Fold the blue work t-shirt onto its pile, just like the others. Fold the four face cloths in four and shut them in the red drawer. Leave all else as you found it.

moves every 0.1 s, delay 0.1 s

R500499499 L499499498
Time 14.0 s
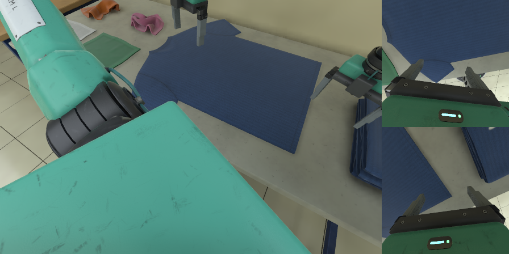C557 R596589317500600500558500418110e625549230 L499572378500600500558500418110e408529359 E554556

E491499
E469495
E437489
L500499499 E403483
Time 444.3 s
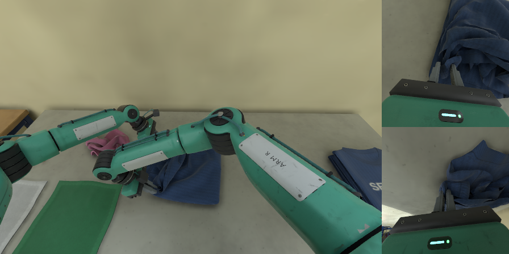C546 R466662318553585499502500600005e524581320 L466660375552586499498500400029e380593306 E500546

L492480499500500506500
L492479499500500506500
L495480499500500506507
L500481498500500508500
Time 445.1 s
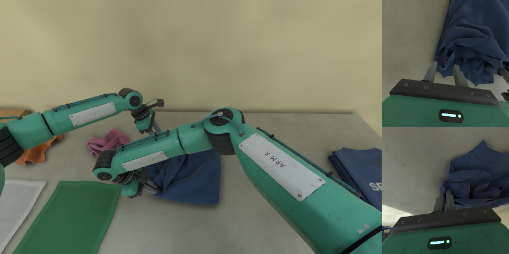C546 R466662318553585499502500600005e524582320 L464646375532595499499500400042e381582311 E500546

L519483493500500513506
L522485492500500513500
L523487492500500512506
L524490492500500512500
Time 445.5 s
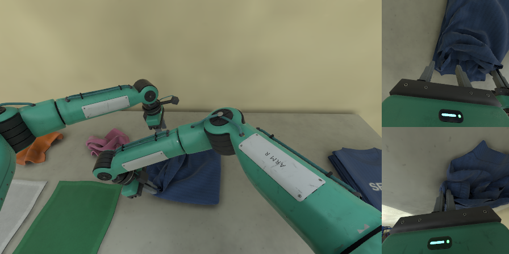C546 R466662318553585499502500600005e523582320 L471640372515599500499500400054e389576318 E500546

L523493492500500512504
L523496493500501511500
L522498494500501510504
L523500494500500510500e535493513
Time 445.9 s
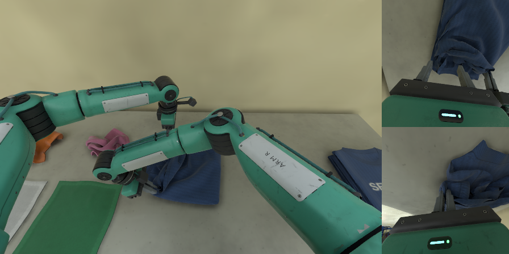C546 R466662318553585499502500600005e523582320 L481637370498600500499500400064e402572324 E500546

L525500494500500510504
L526502494500500510500
L528502494500500509504
L528504494501500509500
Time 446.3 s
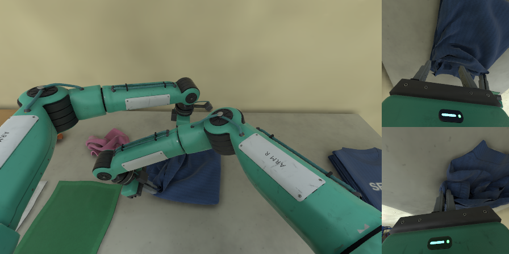C546 R466662318553585499502500600005e523581320 L492637367482598500499500400076e420570329 E500546

L529505494501500509504
L530508493500500510500
L529509494500500509500
L519506496500500506500
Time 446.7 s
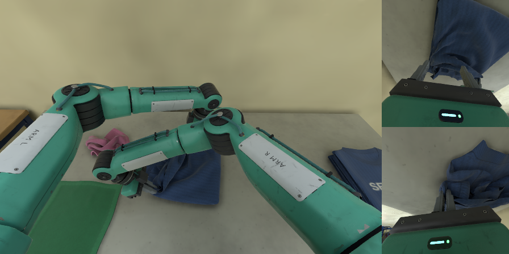C546 R466662318553585499502500600005e523581320 L504640365469595500499500400080e439571331 E500546

hold
hold
L499499499
hold
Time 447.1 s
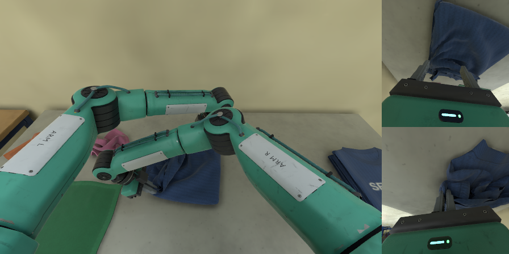C546 R466662318553585499502500600005e523581320 L507642365466594500499500400080e441572331 E500546

hold
hold
R501499499
hold
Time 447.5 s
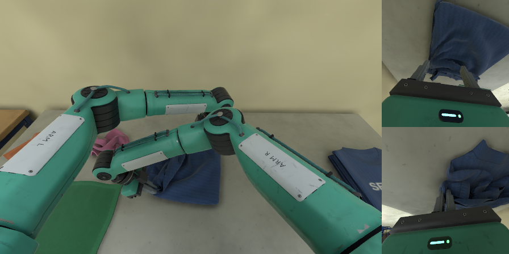C546 R466662318553585499502500600005e523581320 L507642365466594500499500400080e441572331 E500546

R501499499
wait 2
L494497500500507496497e487494501
L487494500499513492500e472493501
L483493501499515490497
L484495501498515490494
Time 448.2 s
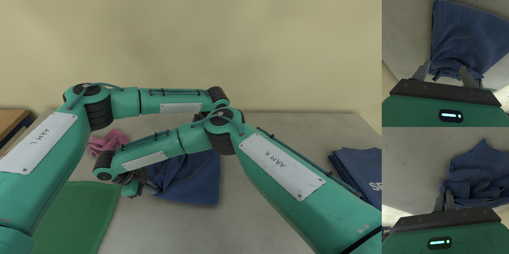C546 R466662318553585499502500600005e523581320 L504641365471596503490499401077e435569331 E500546

L485496501498516490500
L486496500498516490500
L486496500499515490500
L486497501499515490495
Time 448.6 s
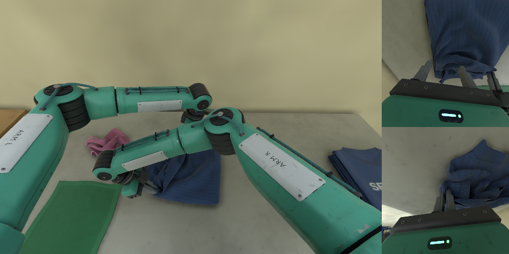C546 R466662318553585499502500600005e523581320 L497639366488599505465500406071e417570329 E500546

L487497501498515490500
L489498500498516490497
L489499500498516491500
L489499500499515491497
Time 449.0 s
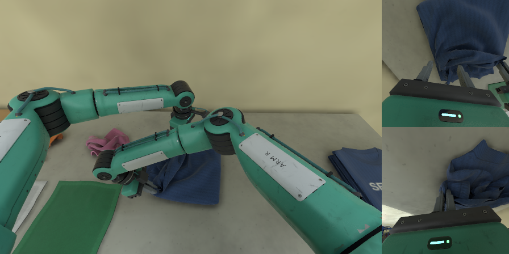C546 R466662318553585499502500600005e523581320 L491638366503600503445505417063e405572325 E500546

L490498500499515490500
L491498499499515490500e481507491
L491500499501515490500e480506490
L492500499504514490496
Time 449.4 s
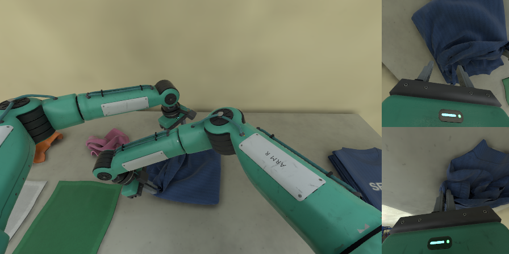C546 R466662318553585499502500600005e523581320 L487638367517598499429512431060e396575321 E500546

L492501499506513490500
L492501499506513490500
L493503499506513489500
L493503499506513489496
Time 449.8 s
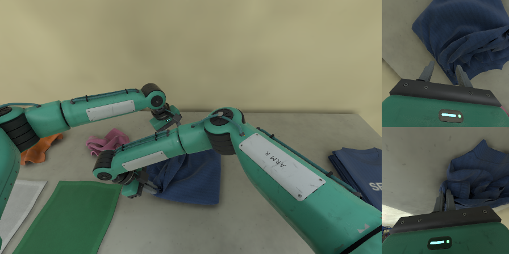C546 R466662318553585499502500600005e524581320 L483639367532595502420528447056e387579316 E500546

L493505499506513490500
L494505499506513490500
L494506499507514489500
L494507499507514489496
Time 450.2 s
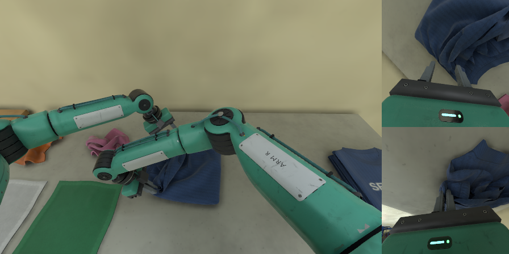C546 R466662318553585499502500600005e524581320 L480641367547588502417544466052e380585310 E500546

L494508499506513490500
L495508499506513490500
L496508498506513489500e495514490
L496508498506513489496
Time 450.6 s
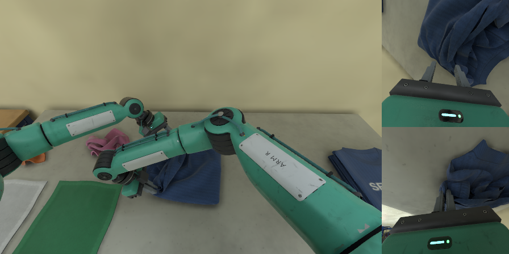C546 R466662318553585499502500600005e524581320 L477645367560580499420559487048e376591304 E500546

L496509498506513490500
L498509498506513491500
L499506499504508494500
L501502499502503497500
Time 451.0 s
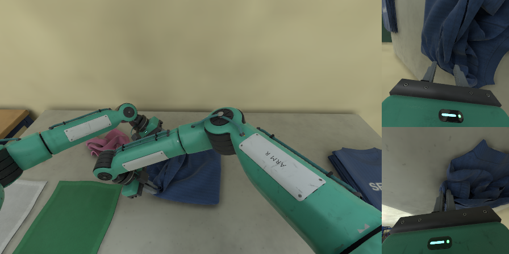C546 R467662318553585499502500600005e524581320 L476649366570571493429570506044e376597301 E500546

L501499499
hold
hold
L508507499500500501500
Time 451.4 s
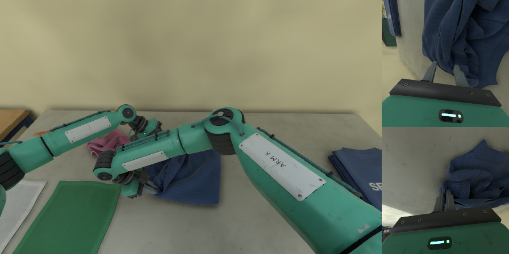C546 R466662318553585499502500600005e524582320 L476649366571570493430571508044e376597301 E500546

L516515499
L520518499
L518516500
L515514499
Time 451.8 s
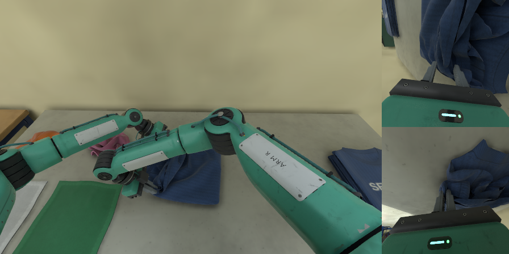C546 R466662318553585499502500600005e524581320 L481655367570571493430571507044e380600303 E500546

L512512499e511505506
L509509499
L507505499
hold
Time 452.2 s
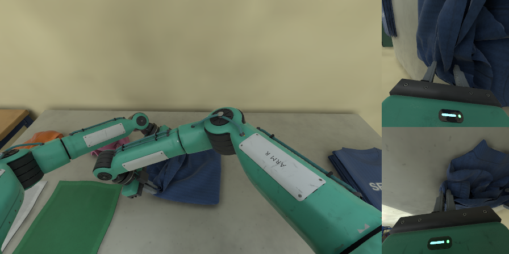C546 R466662318553585499502500600005e524581320 L486660366570571493430571507044e384603305 E500546

hold
L501499499500500501490
hold
hold
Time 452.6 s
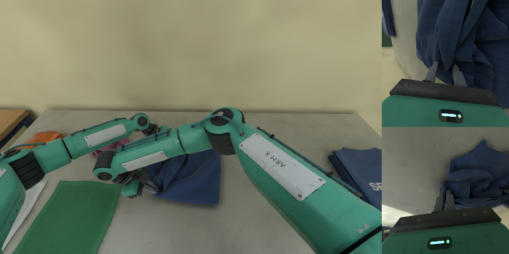C546 R466662318553585499502500600005e524581320 L486661367570571493429570507034e385603305 E500546

hold
L501499499500500500492
hold
hold
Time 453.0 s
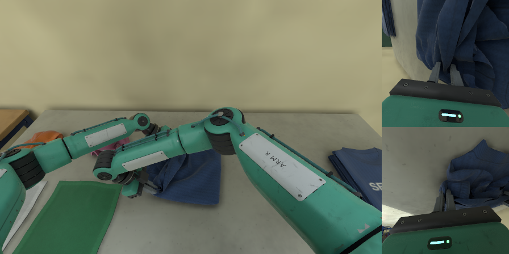C546 R466662318553585499502500600005e524581320 L486661367570571493429570507026e385603305 E500546

hold
L500499499500500500492
hold
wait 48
L501499499500500500491
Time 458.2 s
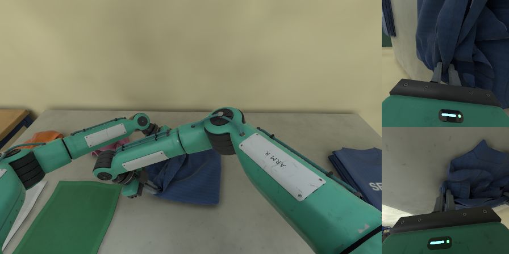C546 R466662318553585499502500600005e524581320 L486661367570571493429570507018e385603305 E500546

hold
hold
hold
L501499499500500500495
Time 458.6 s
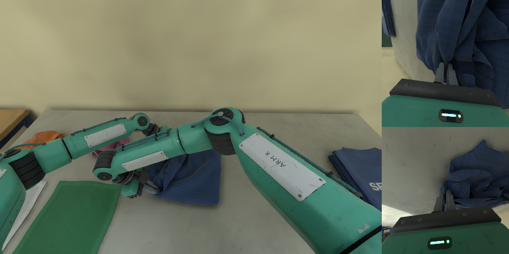C546 R466662318553585499502500600005e524581320 L486661367570571493429570507008e385603305 E500546

hold
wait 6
L497496500
L492493501
L489491502
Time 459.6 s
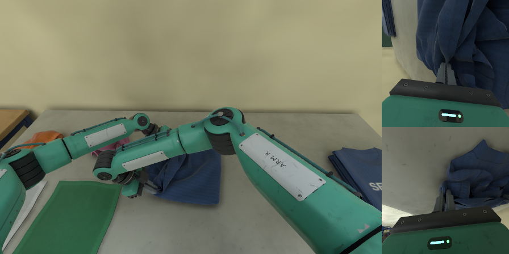C546 R466662318553585499502500600005e524581320 L486660367570571492429570507002e385603305 E500546

L489492502
L490494502
L490495502
L490496502
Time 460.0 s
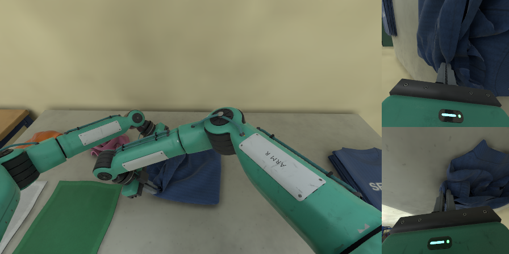C546 R466662318553585499502500600005e524581320 L481657368570571493429570507002e382601303 E500546

L490497502
L490499502
L490499502
L490500502
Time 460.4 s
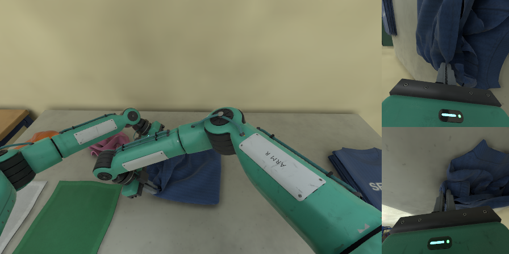C546 R466662318553585499502500600005e524581320 L476657369570571492429570507002e380601303 E500546

L490500502
L489501502e498498500
L489502503e498498499
L489503504
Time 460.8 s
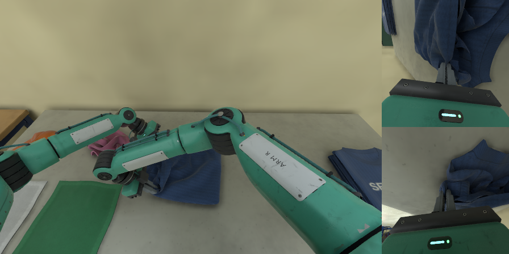C546 R466662318553585499502500600005e524581320 L472657370570571492429570507002e379600302 E500546

L490503503
hold
L499500500
L501499499
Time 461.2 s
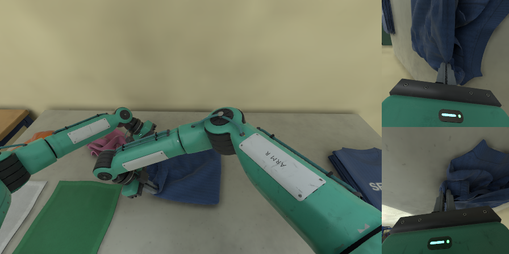C546 R467662318553585499502500600005e524581320 L468659372570571492429570507002e378600301 E500546

hold
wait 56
L498500500
R500500500 L495502501
R499501501 L494502501
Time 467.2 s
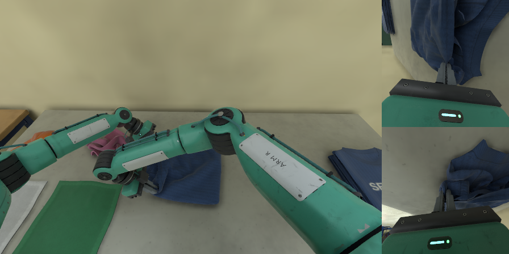C546 R466662318553585499502500600005e524581320 L466659373570571492429570507002e378601301 E500546

L494502501
R500500500 L494502501
R500500500 L494502501
R499500500 L495502501
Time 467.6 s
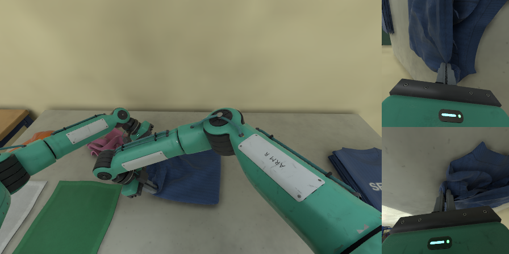C546 R466662319553585499502500600005e523582319 L464660373570571492429570507002e378601300 E500546

R499500500 L495502501
R500500500 L497501501
hold
hold
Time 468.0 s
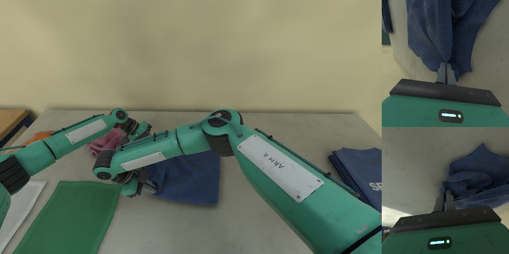C546 R465663319553585499502500600005e523582319 L462661374570571492429570507002e378601300 E500546

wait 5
R501499499500500500510 L501499499500500500510
R501499499500500500504 L500499499500500500505
R500499499500500500509
L500499499500500500506
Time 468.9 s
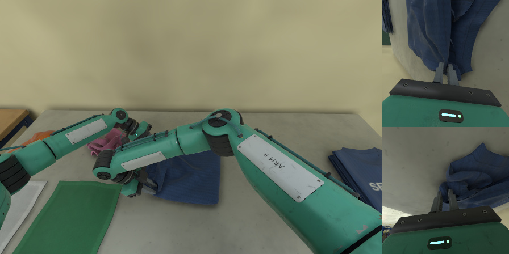C546 R465663319553585499502500600009e522582319 L462661374570571492429571507005e378601300 E500546

hold
hold
R501499499500500500509 L501498498501500501505
R500499499
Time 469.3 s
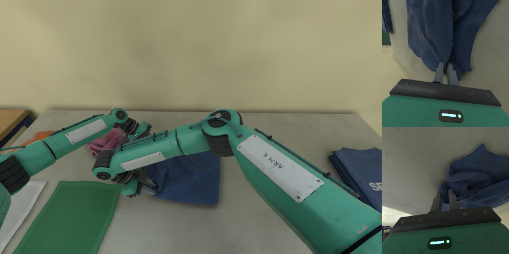C546 R465663319554584499502500600026e522582319 L462661374570571492429571507016e377601300 E500546

L500499499500500500503
R498498499 L498498500
R497496500 L495496500
R495493499 L492493500
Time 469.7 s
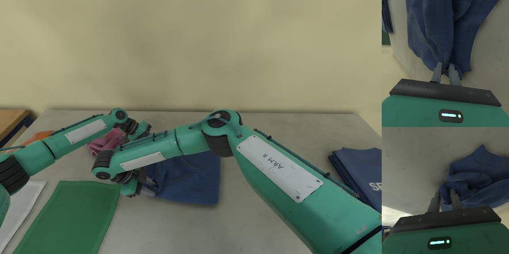C546 R464662319554584499502500600026e521582319 L461661374570571492429570507019e377601300 E500546

R493489499500500500504 L490490500500500500505
R493487499 L489487500e494491500
R495486499500500501504 L489486501500500500504
R499484499500500504500 L491485501499498503500
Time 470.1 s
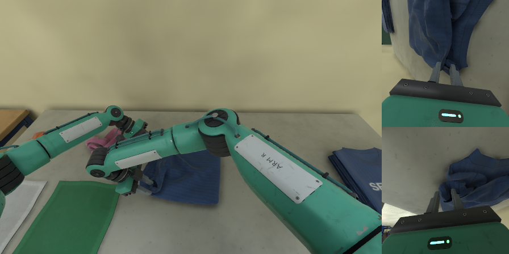C546 R462658319554584499502500600033e520580318 L457657374570571493429571507028e374598299 E500546

R502482499500500508504 L493483501497494508504
R506480499500500511500 L494480500495491512500
R508478498500500512503 L495478501494490513504
R510475498500500512500 L495477501494490513500
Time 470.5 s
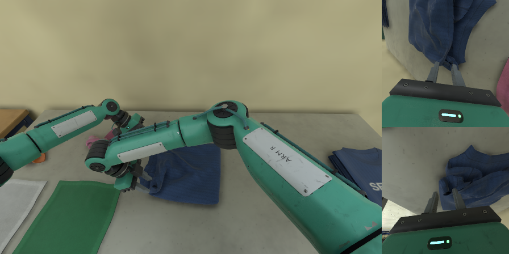C546 R462651319543590499501500600040e530575323 L453650375562578495421562497036e371590300 E500546

R512475497500500512504e535484513 L495476502495490513504
R513476497500500512500 L496476501495490513500
R514478497500500512500 L498478501494490512504
R515480497500501510500 L501481501495489511500
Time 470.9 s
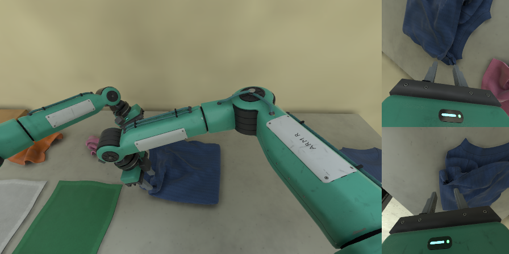C546 R467641318527596500501500600044e545569328 L451640376547588497413546480044e372582303 E500546

R517482497500503508505 L502483501496488511503e507481511
R519484497500504506500 L502484501498487511500
R521485497500504505503 L502484501498487510503
R523486496500504504500 L503485500498487510500
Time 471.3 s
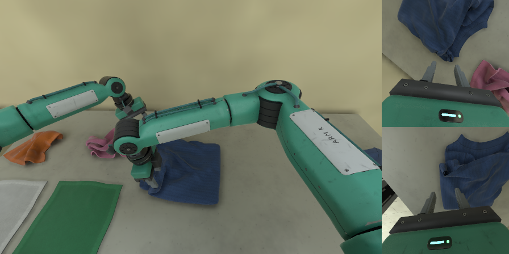C546 R473635317516599500504499600049e555567329 L451635377535594499412532465047e373576306 E500546

R525486496500504504500 L504485501498486510504
R528487496500504504500 L505486501498486510500
R531487496500504505505 L507487501498486510503
R533488496500504505500 L508488501498487510500
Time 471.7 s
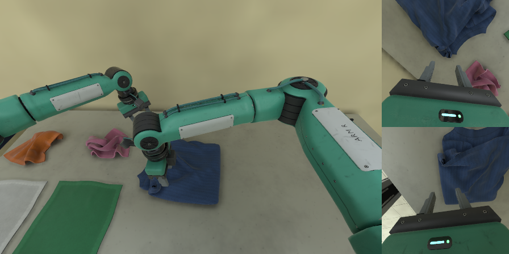C546 R484628316509600500511499599057e573565329 L453629378520598502419517445057e378569311 E500546

R535489496500504504503 L508488501498487510503
R535490495500504504500e545494492 L509490500498486510500
R536491495501504505500 L510490501498486510500e523487516
R528494496501503503500 L508493500498490508500
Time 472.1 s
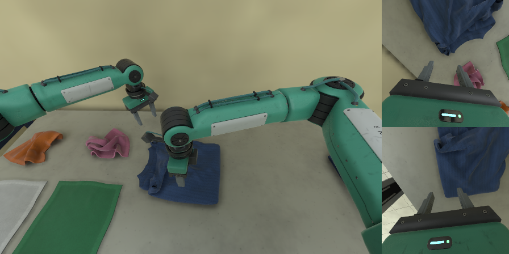C546 R498624314502600500516500599060e591563326 L456624378505600502430505429060e385564317 E500546

R515497498500502501500 L504495499499495504500
R503499499 L500499499
hold
hold
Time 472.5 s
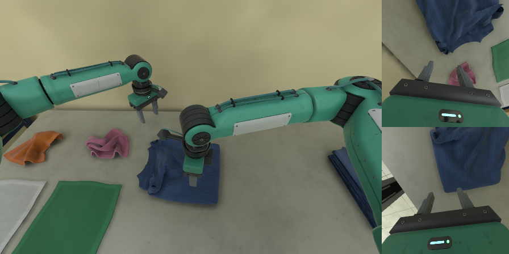C546 R503623313500600500519500598060e595562324 L457623379500600500435500424060e387563318 E500546

hold
R510498496 L499501486501506495500
R519497494500500501504 L496502473501512490497
R522496493 L493503467502514488500
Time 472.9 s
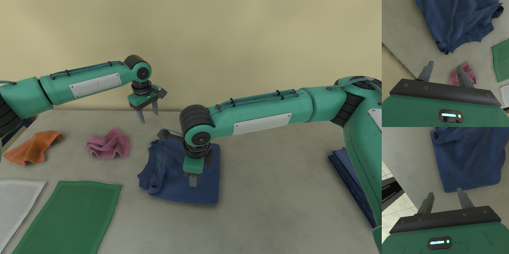C546 R505623313500600500519500598060e596562324 L457623377502600501433502426060e385563316 E500546

R521496493 L494504467502514488500
R521496494 L496506469501515488500
R521497495500500499504 L497507471501515487500
R520497495 L498507472501514487500e477510476
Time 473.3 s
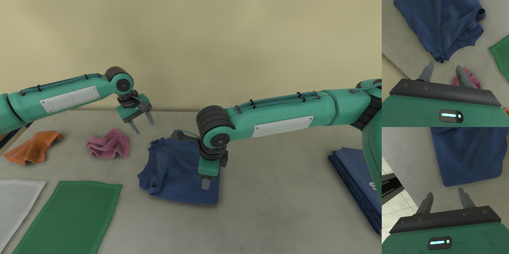C546 R515621311499600500519500598068e608562319 L454626363521598500419518444057e368570304 E500546

R518497494 L497508471502514488497
R516498494 L498508472502514488500
R516499494500500500503 L499509473502514488500
R515499495 L501509475502512489500
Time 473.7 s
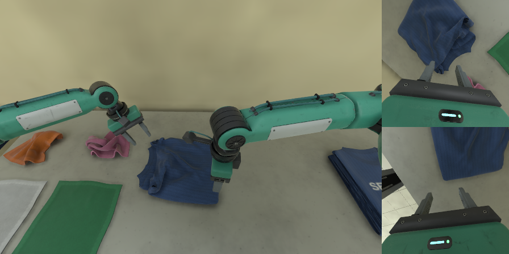C546 R522621309500600500519500598071e615561315 L453629352538592497414534462054e359574293 E500546

R514499495 L501510476504510491500
R513499495 L502511476505509491500
R512499494500500500504 L502512476505508491497
R512500495 L503514476505508492500
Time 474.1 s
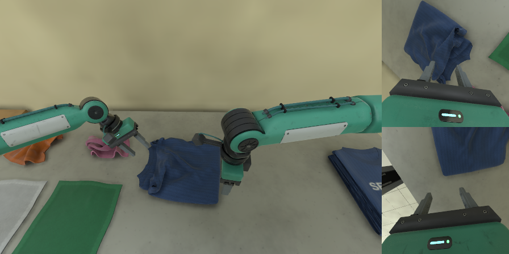C546 R527620307500600500519500598075e620561311 L453634342550586495415548477054e354578284 E500546

R512500495 L504515477505508492496
R512500495 L505516478505509491500e494506486
R510499495500500500503 L505517479505509491500
R509499495 L506518479505508492500
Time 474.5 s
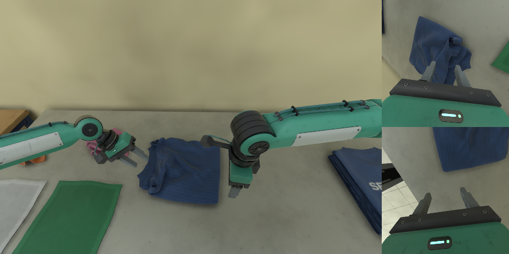C546 R531621305500600500519500598075e624562309 L454640334559581495419558490050e351580279 E500546

R508500495 L507519480505508492500
R508500496 L508519481505508491497
R507499496 L507518483505508492500
R504499497 L505511489503505495500
